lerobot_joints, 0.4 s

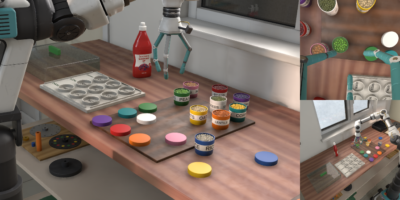R joints 37 119 -63 93 -67 68 76, 258 -662 1063, 0 0 -100, 17 99 0, 82, tips 0 -47 200, 41 24 200, -41 24 200. Torso joints 457. Base. Camera -1166 133 1603, 83 -42 -37, -44 -90 2
{"j1.pos": 36.9, "j2.pos": 118.5, "j3.pos": -63.2, "j4.pos": 93.4, "j5.pos": -67.3, "j6.pos": 67.6, "j7.pos": 76.0, "grip.pos": 47, "thumb_x.pos": 0.0, "thumb_y.pos": -47.4, "thumb_z.pos": 199.8, "index_x.pos": 41.0, "index_y.pos": 23.9, "index_z.pos": 199.9, "middle_x.pos": -41.1, "middle_y.pos": 23.9, "middle_z.pos": 199.9, "t1.pos": 457.1, "forward.pos": 0.0, "left.pos": 0.0, "turn_left.pos": 0.0}

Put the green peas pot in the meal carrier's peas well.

{"j1.pos": 39.0, "j2.pos": 116.3, "j3.pos": -71.6, "j4.pos": 87.1, "j5.pos": -66.0, "j6.pos": 63.0, "j7.pos": 70.2, "grip.pos": 47, "thumb_x.pos": 0.0, "thumb_y.pos": -47.6, "thumb_z.pos": 199.8, "index_x.pos": 41.3, "index_y.pos": 24.2, "index_z.pos": 199.9, "middle_x.pos": -41.3, "middle_y.pos": 24.2, "middle_z.pos": 199.9, "t1.pos": 457.7, "forward.pos": 0.0, "left.pos": -0.2, "turn_left.pos": 0.0}
